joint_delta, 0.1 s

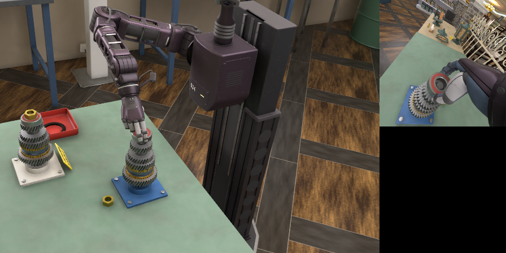R joints 106 21 -99 111 100 -42 23, 388 122 225, -19 9 -98, 35 94 2, 52, tips 12 7 104, 20 71 105, 6 72 105, -9 36 47, -18 35 43. Torso joints 596. Base. Camera 847 1045 992, -46 -68 -58, -86 50 10

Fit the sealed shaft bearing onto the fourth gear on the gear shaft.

R495501495503490505504485t504539489i498481497m499480495r500500500l500500500 B500500500
